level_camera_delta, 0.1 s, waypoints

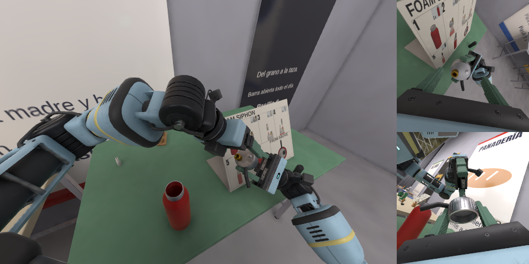R 139 297 263, -85 -52 11, 46 -61 65, 58. L 109 249 251, 64 73 23, 68 -41 -60, 90. Base. Head 12 37. Camera 523, 0 60 80, 100 0 0

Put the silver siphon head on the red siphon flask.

R500500500501500499492 L511523504500500500489 B500500500 E499500
